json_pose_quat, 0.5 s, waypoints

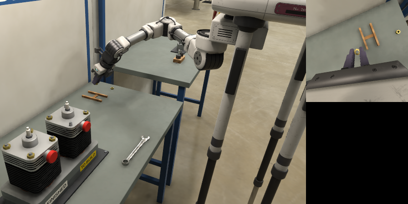R 758 80 141, 50 -8 -86, -15 -99 0, 16. Base. Camera 100 1104 695, 28 -83 -48, -93 -36 8
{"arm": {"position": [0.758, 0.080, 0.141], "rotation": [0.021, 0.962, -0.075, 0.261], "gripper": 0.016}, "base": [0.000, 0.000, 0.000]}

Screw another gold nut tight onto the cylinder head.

{"arm": {"position": [0.657, 0.238, 0.213], "rotation": [0.012, 0.964, -0.043, 0.260], "gripper": 0.000}}
